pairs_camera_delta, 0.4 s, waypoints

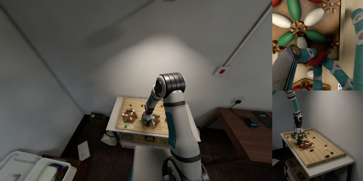R 112 311 941, 0 70 71, -92 28 -28, 17, tips 0 -17 146, 90 -29 145, 9 14 146, -10 14 146, -89 -29 145. Base. Camera 953, 0 -70 -71

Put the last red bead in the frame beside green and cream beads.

position x=-1 y=+5 z=+5 rotation rx=-0.1 ry=+0.3 rz=+0.4 grip=-15 thumb thumb_x=+0 thumb_y=+10 thumb_z=-6 index index_x=+0 index_y=+0 index_z=+0 middle middle_x=-6 middle_y=-8 middle_z=-5 ring ring_x=+4 ring_y=-8 ring_z=-4 little little_x=+0 little_y=+0 little_z=+0
